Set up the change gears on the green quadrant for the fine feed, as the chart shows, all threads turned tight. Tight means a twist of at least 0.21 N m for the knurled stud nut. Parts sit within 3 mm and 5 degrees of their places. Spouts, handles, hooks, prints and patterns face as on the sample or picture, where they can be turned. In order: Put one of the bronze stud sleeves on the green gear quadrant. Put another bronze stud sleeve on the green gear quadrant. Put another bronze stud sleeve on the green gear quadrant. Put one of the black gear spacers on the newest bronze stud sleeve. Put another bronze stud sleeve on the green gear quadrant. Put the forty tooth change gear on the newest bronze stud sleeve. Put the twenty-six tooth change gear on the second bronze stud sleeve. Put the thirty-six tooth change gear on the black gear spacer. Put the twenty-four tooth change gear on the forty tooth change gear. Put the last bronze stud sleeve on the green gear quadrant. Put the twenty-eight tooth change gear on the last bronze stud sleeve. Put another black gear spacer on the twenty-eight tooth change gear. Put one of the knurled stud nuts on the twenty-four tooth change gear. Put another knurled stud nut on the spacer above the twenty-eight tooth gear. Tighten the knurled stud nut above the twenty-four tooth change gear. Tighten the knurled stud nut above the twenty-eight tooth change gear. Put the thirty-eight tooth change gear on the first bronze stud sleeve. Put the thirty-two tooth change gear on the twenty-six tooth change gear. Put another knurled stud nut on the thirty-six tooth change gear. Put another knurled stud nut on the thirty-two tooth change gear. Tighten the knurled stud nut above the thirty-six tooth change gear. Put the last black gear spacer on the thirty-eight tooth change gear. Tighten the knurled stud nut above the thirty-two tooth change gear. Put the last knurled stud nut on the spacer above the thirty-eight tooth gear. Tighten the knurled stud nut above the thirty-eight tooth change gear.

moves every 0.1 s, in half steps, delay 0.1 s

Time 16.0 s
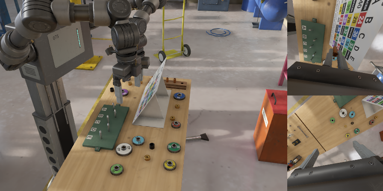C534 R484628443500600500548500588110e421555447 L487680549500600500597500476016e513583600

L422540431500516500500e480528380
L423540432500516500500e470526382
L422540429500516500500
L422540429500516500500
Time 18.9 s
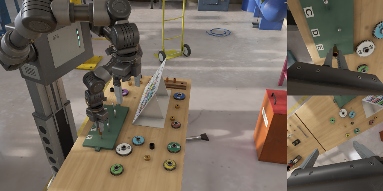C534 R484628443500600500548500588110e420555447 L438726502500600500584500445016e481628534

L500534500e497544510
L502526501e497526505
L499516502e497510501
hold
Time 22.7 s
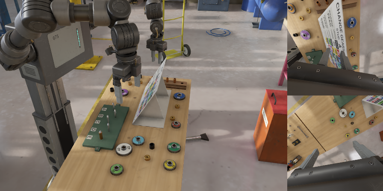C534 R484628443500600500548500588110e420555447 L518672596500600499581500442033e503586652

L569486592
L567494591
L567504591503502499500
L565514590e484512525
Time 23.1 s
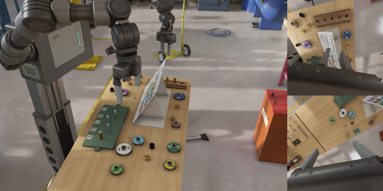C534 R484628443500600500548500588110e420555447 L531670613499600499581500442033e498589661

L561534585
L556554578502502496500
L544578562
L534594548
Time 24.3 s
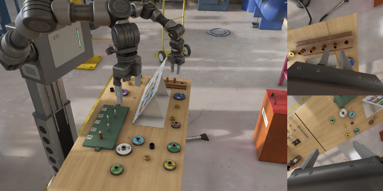C534 R484628443500600500548500588110e420555447 L548720639500600500580500440033e502615660

L499524497
L500514500
L500506500
hold
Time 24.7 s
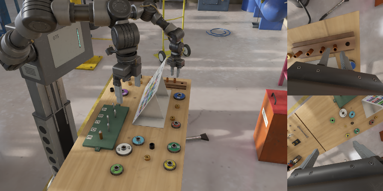C534 R484628443500600500548500588110e421555447 L548725639500600500580500440033e503618659

hold
hold
L498522499
L499542497
L499544497
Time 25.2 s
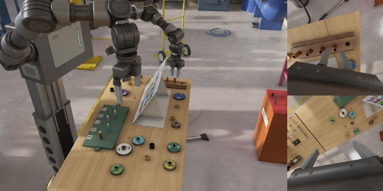C534 R484628443500600500548500588110e421555447 L548726638500600500580500440033e503619658

L501534498
L500518500
L500504500
hold
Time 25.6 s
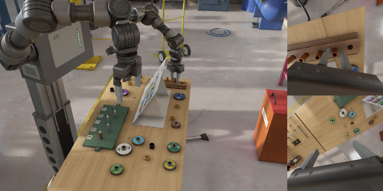C534 R484628443500600500548500588110e421555447 L548734638500600500580500440033e504623655

hold
L500500500500500500467
hold
hold
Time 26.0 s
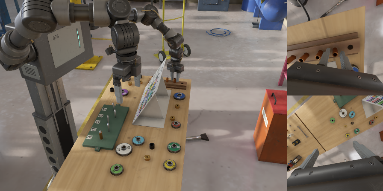C534 R484628443500600500548500588110e421555447 L548734638500600500580500440033e504623655

hold
hold
hold
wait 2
L498468499
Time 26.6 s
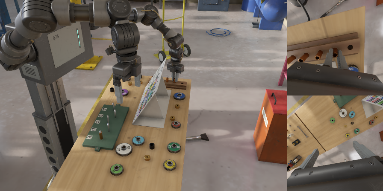C534 R484628443500600500548500588110e421555447 L548734638500600500580500440015e504623655

L498434499
L501408498
L500398496e488444523
L506392489e491446516
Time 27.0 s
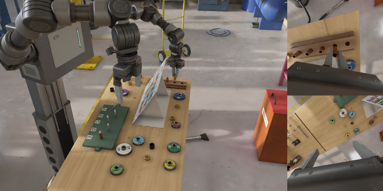C534 R484628443500600500548500588110e421555447 L548722638500600500580499440015e502617660

L508394481
L510396469
L510402456
L503412440
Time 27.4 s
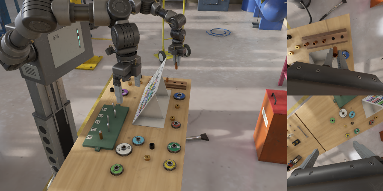C534 R484628443500600500548500588110e421555447 L549699634501600500580499440015e500607662

L491420427e514450469
L478428422e512446470
L465432422500498500500e505444473
L450440423e503452477
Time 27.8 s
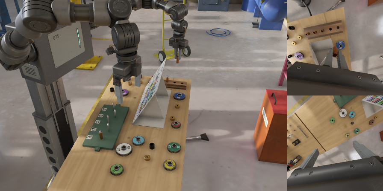C534 R484628443500600500548500588110e421554447 L548682620500600500580500440015e503597657

L443450424e503452474
L437464423499500502500e504458471
L431476422
L425486419
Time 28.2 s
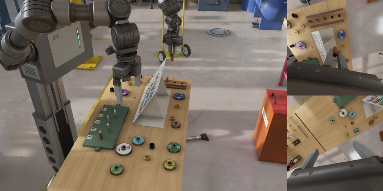C534 R484628443500600500548500588110e421555447 L536671603501600500580500441015e503587651

L424496421499498502500
L423506420
L422512422e521486441
L423518424
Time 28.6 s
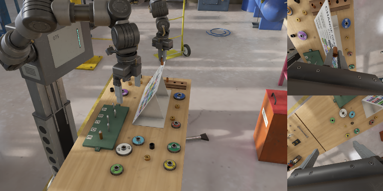C534 R484628443500600500548500588110e421555447 L520669586501600500581500441015e507584642

L423524424
L423530424
L423532427
L425534428e516506398
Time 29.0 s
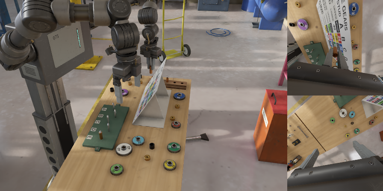C534 R484628443500600500548500588110e421555447 L504674570501600500581500441015e512583626

L426534431
L424536430500502500500
L424538430
L428540432
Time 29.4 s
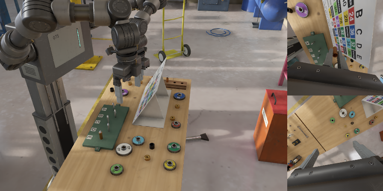C534 R484628443500600500548500588110e421554447 L487682554500600500581500441015e514585601

L428542432e483532384
L425542432e474534384
L426542435e469538393
L427544433e461542395
